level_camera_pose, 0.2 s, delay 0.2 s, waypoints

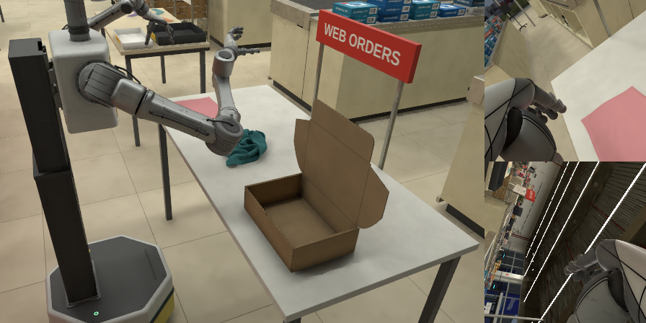R 36 469 1696, 77 6 64, -57 -39 72, 104, tips 9 -10 133, 25 112 135, 6 113 135, -11 113 131. L -378 552 1978, 0 100 0, -91 0 -41, 104, tips 9 10 133, 25 -112 135, 7 -113 135, -11 -113 131. Base. Camera 1696, 2 52 85, 100 -3 0
R509617674577506564443461572104t500500500i500500500m500500500r500500500 L405638744500600500409500459104t500500500i500500500m500500500r500500500 B500500500

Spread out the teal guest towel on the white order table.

R524660661558575531522449583104 L406638744500600500409500459104
